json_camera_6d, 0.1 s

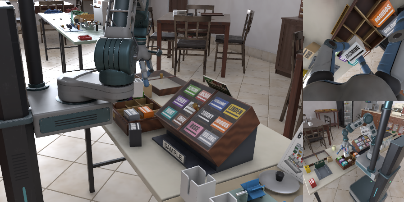R -64 -93 1407, -7 94 33, -94 5 -34, 39, tips 0 -29 158, 126 0 136, 0 29 158, -126 0 136. Base. Camera 594, 1 -93 -37
{"arm": {"position": [-0.064, -0.093, 1.407], "rotation": [0.339, 0.337, -0.878, -0.938, 0.049, -0.344], "gripper": 0.039, "thumb": [0.000, -0.029, 0.158], "index": [0.126, 0.000, 0.136], "middle": [0.000, 0.029, 0.158], "ring": [-0.126, 0.000, 0.136]}, "base": [0.000, 0.000, 0.000]}

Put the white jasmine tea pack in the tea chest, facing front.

{"arm": {"position": [-0.083, -0.094, 1.411], "rotation": [0.427, 0.333, -0.841, -0.900, 0.068, -0.430], "gripper": 0.024, "thumb": [0.000, -0.022, 0.155], "index": [0.126, 0.000, 0.136], "middle": [0.000, 0.020, 0.155], "ring": [-0.126, 0.000, 0.136]}, "base": [0.000, 0.000, 0.000]}
